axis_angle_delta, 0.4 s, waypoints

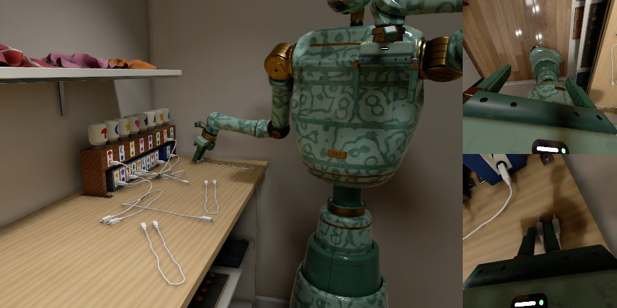R -56 -714 20, 5 -50 -87, -100 -10 0, 21. L 295 141 359, 0 0 -100, 0 -100 0, 110. Base. Camera 1195 317 412, -81 -54 -22, -56 83 0

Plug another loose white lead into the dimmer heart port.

right position: 0.0 0.0 -0.4; rotation: -0.51 -0.70 -0.50 0.1
left position: 0.0 0.0 0.1
base: 0.0 0.0 0.0
